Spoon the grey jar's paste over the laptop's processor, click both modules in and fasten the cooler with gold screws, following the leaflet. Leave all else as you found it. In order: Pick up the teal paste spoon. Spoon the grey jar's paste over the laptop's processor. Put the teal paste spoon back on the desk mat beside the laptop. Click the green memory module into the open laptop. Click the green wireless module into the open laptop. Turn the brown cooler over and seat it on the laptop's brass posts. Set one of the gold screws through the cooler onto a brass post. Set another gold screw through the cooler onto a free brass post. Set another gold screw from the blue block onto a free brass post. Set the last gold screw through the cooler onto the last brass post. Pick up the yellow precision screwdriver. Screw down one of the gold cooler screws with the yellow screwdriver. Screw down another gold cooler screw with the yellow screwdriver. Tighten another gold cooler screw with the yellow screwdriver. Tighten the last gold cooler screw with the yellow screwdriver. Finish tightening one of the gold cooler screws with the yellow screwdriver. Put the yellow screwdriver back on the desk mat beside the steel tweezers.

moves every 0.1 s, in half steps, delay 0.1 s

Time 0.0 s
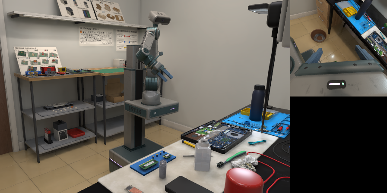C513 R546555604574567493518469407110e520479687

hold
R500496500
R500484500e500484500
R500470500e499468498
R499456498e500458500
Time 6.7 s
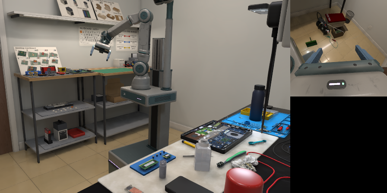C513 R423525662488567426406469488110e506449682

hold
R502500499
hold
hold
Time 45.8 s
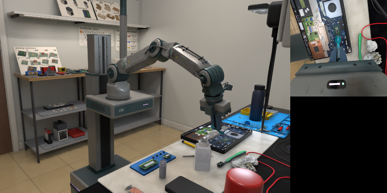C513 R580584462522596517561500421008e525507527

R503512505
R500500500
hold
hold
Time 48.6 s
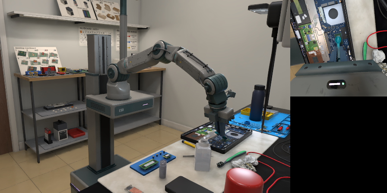C513 R586593469523596518561500421008e529509529

R492500491
R492500491
R492500491
R490500492
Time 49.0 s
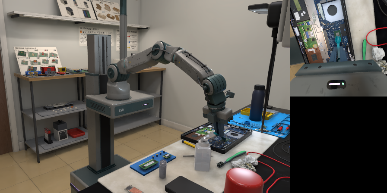C513 R584593467523596518561500421008e528510528

R492500491
R493500493
R494500495
hold
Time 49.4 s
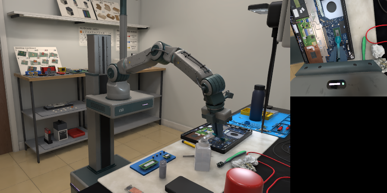C513 R583593465523596518561500421008e527510527

hold
hold
R505502504
R507504507
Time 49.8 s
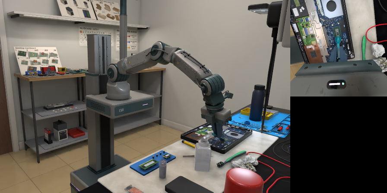C513 R582593464523596518561500421008e526510527

R510502510
R510502510
R510502510
R510502510
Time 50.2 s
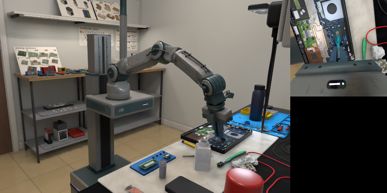C513 R584593466523596518561500421008e527510528

R511504512
R512504514500500500500
R510504510
R510504510
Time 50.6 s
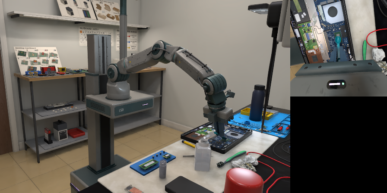C513 R585593468523596518561500420008e528509529

R510504510
R511504509
R511504505
R509504499
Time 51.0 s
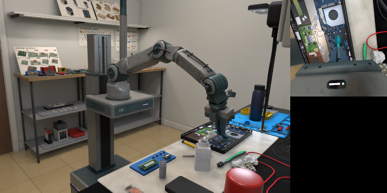C513 R588593470523596518561500420008e529509530

R504504492
R498504489
R492504488
R489502488
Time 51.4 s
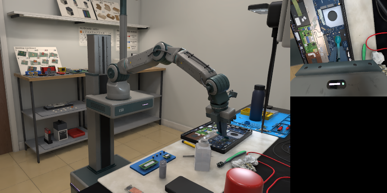C513 R588593469524595519561500421008e529511529

R489502488
R489502488
R488502489
R490500490
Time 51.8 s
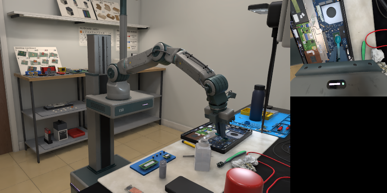C513 R586593467524595518561500421008e528511528

R492500491
R492500491
R492500491
R492500491
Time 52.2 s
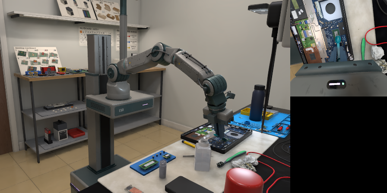C513 R584593465523596518561500420008e527511527

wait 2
R500500500
hold
R499496498
R494478495
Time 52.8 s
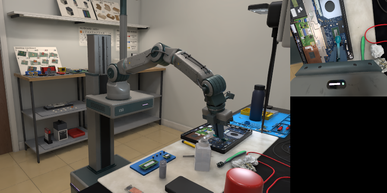C513 R583593464523596518561500420008e527512526

R487456487
R473434478498498501500
R457424469495494503500
R438428463488488511500
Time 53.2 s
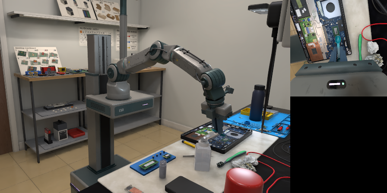C513 R580585461523596517561500421008e524509526

R423434463482480517500
R418440462480476521500
R417440460480476521500
R415446454479478519500
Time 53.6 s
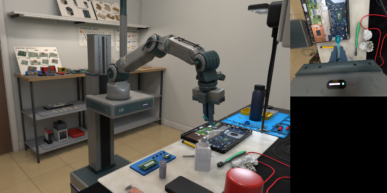C513 R566571453511599509571498429008e520501526

R417452450479478519500
R422462442478478520500
R426470434476478519500
R429480428474478515500
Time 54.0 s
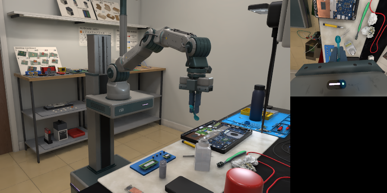C513 R548560443497600495582499442008e516495527

R431486421473478514500
R434496414472478512500
R438502409472478512500
R438506407472478512500
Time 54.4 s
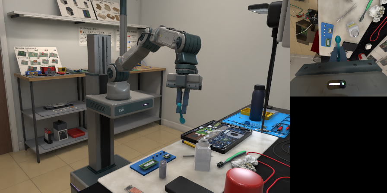C513 R534557426490596475590498457008e512495525

R442510409472478512500e486524476
R450522420475482510500
R461538437481486508500
R477552463488492504500
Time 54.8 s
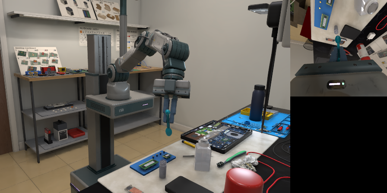C513 R521560408487589456596500472008e509500519

R493558486
R500538500
hold
hold
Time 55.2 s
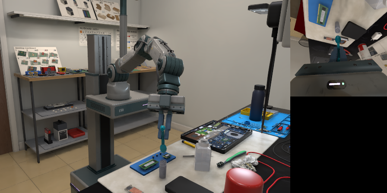C513 R518570403488586451597500475008e509504517

hold
R501518497501500502500
R500532493
R498534494
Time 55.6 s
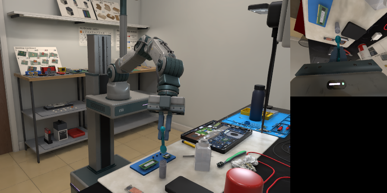C513 R518571403487586451597500475008e509505517

R499522498
R500518500
R502516499
R500510500
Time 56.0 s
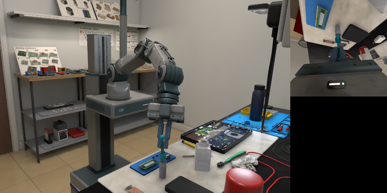C513 R518577402487586451597501475008e509508515

hold
hold
R499488498
R500466500
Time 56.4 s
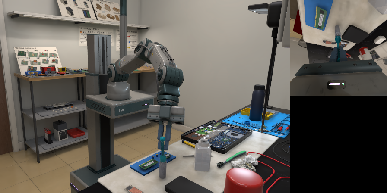C513 R518578402487586451597500475008e509508515

R501436502
R503420508502502499500
R518428529509508496500
R535444554517512493500
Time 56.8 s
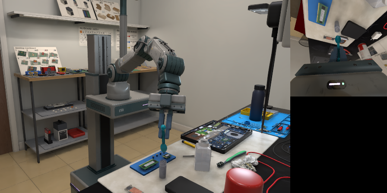C513 R519567403487587452597500475008e508504516

R553468580523518491500
R560484595528522488500
R565494601530522487500
R566498600530522487500
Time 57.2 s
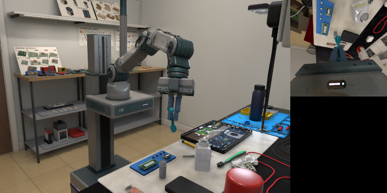C513 R528559417488594467593499463008e511498522

R570506595530524487500
R573516588530524487500
R580526581529524485500
R585536575525524483500
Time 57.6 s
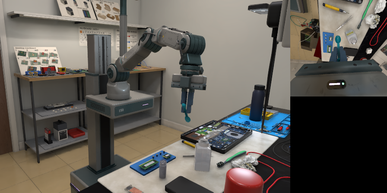C513 R543559437493599488585499447008e515495527

R587548566522526482500
R588554558519526482500
R588558551518524483500
R589562548518522483500
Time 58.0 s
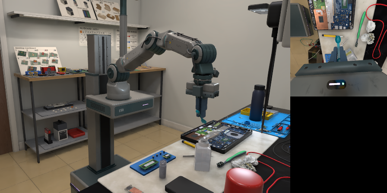C513 R561568451505600504574499432008e520499528

R584566544518522483500
R574570541514520485500
R554568533508512490500e528530505
R531560525
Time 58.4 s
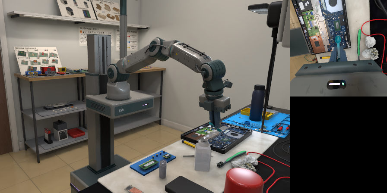C513 R578582461517598514562501422008e525507527

R512536511
R502512503500500500500
hold
hold
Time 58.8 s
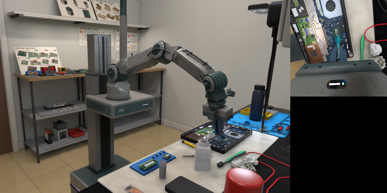C513 R583591464519597515560500420008e528510529

R501508497
R502516496
R506516498
R508506504
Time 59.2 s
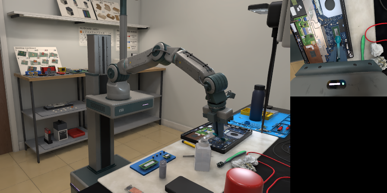C513 R583592464519597515561501420008e528511528

R508502509
R508502509
R508502509
R510502510
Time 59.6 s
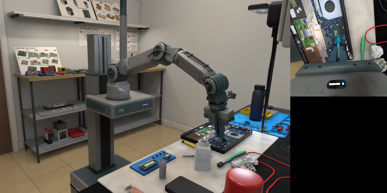C513 R584593465519597515560500420008e529511528

R510502510
R511502512
R511504512
R510504510
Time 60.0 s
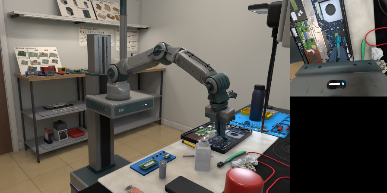C513 R586593467519597515560500420008e530511530

R510504510
R510504510
R508504512
R504504512
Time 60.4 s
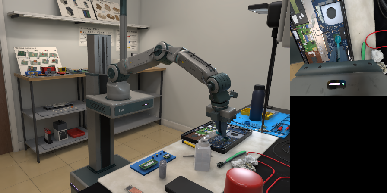C513 R588593468519597515560500420008e531510531

R498504508
R493504505
R490504500
R488502494
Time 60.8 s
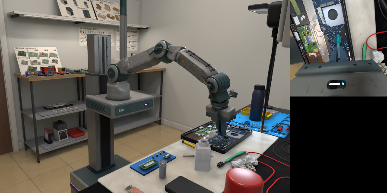C513 R588593470520597515560500420008e531509532

R488502489
R488502489
R488502489
R490502490
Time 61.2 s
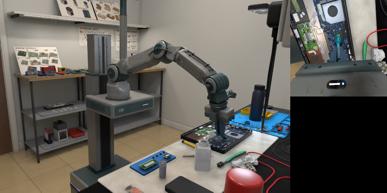C513 R586593468519597515561500421008e530509531

R490502490
R492500491
R492500491
R492500491
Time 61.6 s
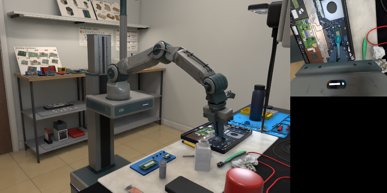C513 R584593466519597515561500420008e529510530

R492500491
R492500491
hold
hold
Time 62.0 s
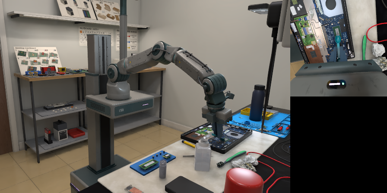C513 R582593464519597515560500420008e528510528

R500500500
hold
R499496498
R494478495
R488456489
R473434478498496501500
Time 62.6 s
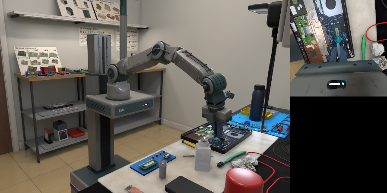C513 R582592464519597515561500420008e528509528

R458426468495494503500
R440428461490488510500
R426436459486480515500
R420440458484476516500
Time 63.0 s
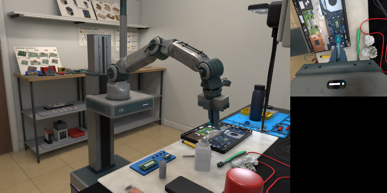C513 R573577458515598512564499423008e523504527

R418442455482476517500
R416446451481476518500
R418452445481476518500
R421462438480478516500
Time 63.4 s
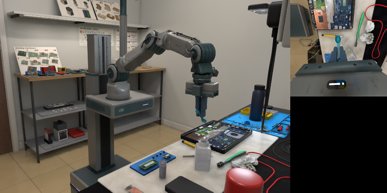C513 R556565448503600501577499436008e518497528

R424470431479478515500
R429480425476478514500
R434488419473478514500
R438496414473478514500
